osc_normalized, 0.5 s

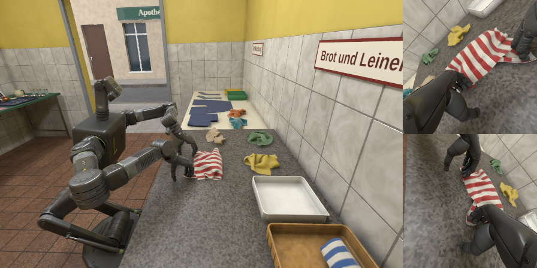R 469 -197 17, -5 -5 -100, 74 67 -7, 56, tips 15 11 124, 21 82 125, 4 82 125, -12 83 122, -27 85 109. L 492 -1 33, -7 1 -100, -99 8 7, 56, tips 15 -12 124, 21 -82 126, 4 -82 125, -12 -83 122, -28 -85 109. Base. Camera 564 -1005 604, 1 91 -41, 100 -3 -3

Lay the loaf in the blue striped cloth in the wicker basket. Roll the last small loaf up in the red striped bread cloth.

[0.000, 0.000, 0.000, 0.000, 0.000, 0.000, -0.18, 0.000, 0.000, 0.000, 0.000, 0.000, 0.000, 0.005, 0.006, -0.002, 0.000, 0.000, 0.000, 0.000, 0.000, 0.000, 0.005, 0.014, -0.004, 0.000, 0.000, 0.000, -0.16, 0.000, 0.000, 0.000, 0.000, 0.000, 0.000, 0.000, 0.000, 0.000, 0.000, 0.000, 0.000, 0.000, 0.000, 0.000, 0.000, 0.000, 0.000]
